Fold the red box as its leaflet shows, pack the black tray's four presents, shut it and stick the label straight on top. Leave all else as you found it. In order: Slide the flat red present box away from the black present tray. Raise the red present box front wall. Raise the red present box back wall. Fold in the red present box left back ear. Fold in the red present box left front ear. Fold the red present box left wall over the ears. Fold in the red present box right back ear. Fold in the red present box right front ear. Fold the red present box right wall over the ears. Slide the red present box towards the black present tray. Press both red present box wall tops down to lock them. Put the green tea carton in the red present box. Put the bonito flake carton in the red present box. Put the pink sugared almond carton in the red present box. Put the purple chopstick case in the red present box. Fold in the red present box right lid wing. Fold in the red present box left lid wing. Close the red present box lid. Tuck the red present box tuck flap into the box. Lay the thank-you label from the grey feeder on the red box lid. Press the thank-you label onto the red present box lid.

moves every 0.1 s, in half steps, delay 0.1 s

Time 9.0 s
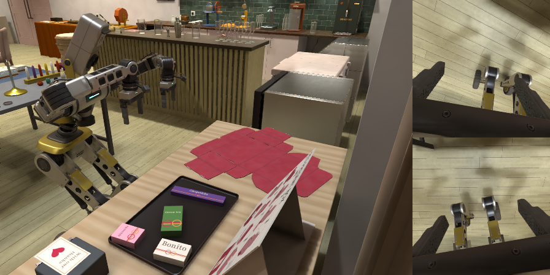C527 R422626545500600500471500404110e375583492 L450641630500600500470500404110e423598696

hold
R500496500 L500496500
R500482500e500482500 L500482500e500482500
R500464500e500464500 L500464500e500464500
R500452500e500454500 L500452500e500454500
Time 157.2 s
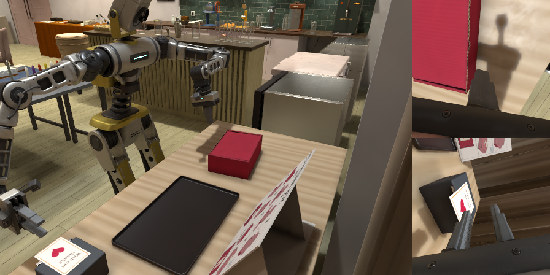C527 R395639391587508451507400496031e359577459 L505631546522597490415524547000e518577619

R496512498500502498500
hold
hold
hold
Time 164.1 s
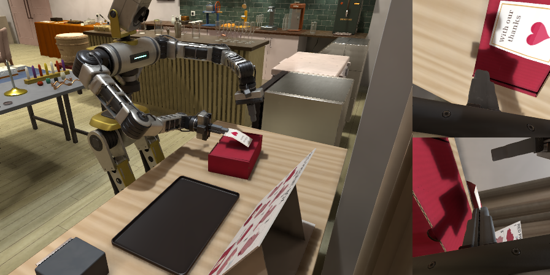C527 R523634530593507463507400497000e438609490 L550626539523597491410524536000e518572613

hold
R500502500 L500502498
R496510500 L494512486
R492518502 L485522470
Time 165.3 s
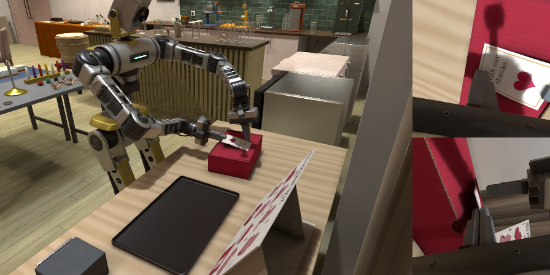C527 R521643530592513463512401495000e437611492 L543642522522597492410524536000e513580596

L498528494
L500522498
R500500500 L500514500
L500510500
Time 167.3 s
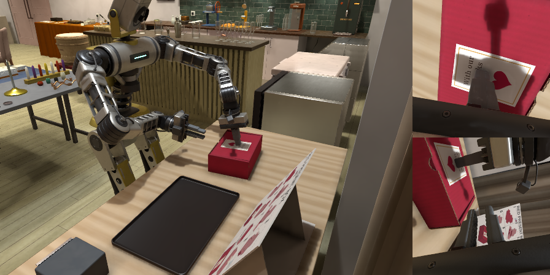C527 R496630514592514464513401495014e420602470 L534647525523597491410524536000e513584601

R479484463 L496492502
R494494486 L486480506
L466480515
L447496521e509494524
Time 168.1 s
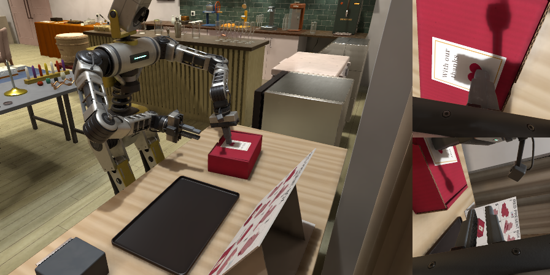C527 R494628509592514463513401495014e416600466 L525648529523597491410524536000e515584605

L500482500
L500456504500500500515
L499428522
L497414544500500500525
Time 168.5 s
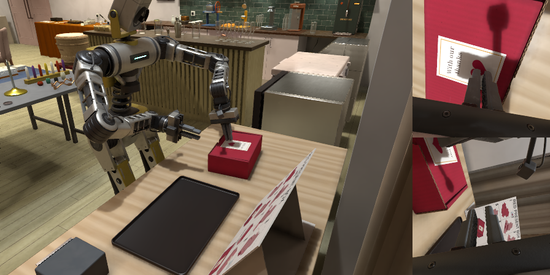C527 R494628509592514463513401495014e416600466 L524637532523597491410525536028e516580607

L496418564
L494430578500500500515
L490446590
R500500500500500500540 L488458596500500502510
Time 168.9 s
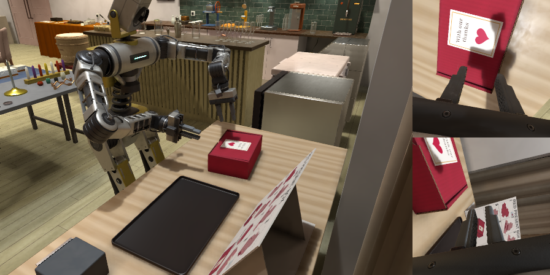C527 R494628509592514463513401495014e416600466 L523624547523597491410525536045e519573623

R500500500500500500540 L490468588e496476588
R500500500500500500535 L492474576502500500505e492482572
L491482558e491490554
L495488540e493492538
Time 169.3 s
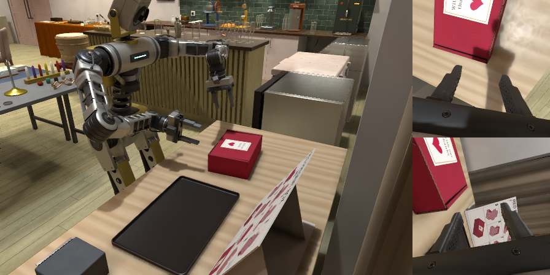C527 R494628509592514463513401495060e416599466 L520618564523597491410525536060e517570639

L499494520
hold
hold
L500500500
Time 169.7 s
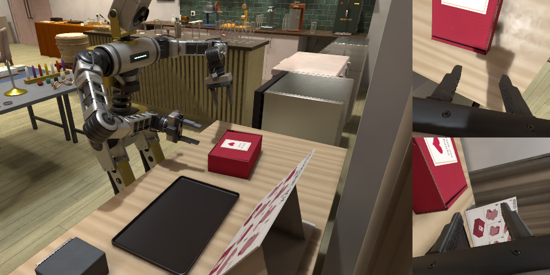C527 R494628509592514463513401495060e416600466 L520617565523597491410525536060e517569642

hold
hold
hold
L502500500
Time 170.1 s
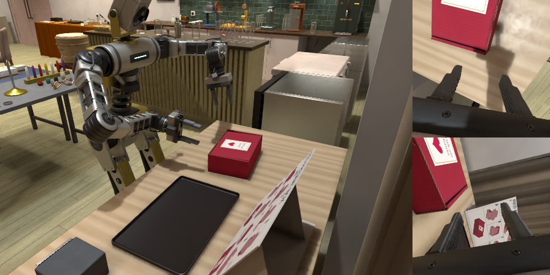C527 R494628509592514463513401495060e416600466 L520617566523597491410524536060e517569642

hold
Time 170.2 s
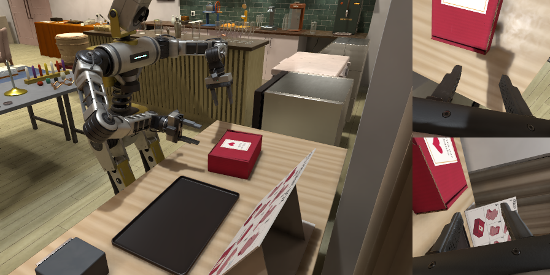C527 R494628509592514463513401495060e416600466 L520617566523597491410524536060e517569642

hold
hold
hold
hold
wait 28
done
